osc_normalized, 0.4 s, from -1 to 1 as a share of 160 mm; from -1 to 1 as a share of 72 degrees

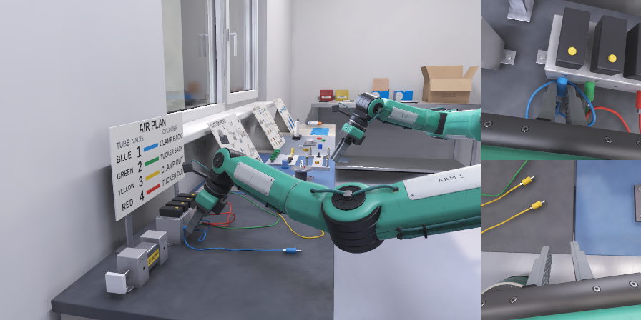R 537 -371 161, 49 13 -86, 25 -97 0, 28. L 871 82 44, 53 4 -85, 7 -100 -1, 13. Camera 450 945 430, 30 -93 -21, -95 -31 -1

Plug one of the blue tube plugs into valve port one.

[-0.003, 0.003, 0.002, 0.000, 0.000, 0.000, 0.50, -0.003, 0.003, 0.000, 0.000, -0.002, -0.003, 0.50]
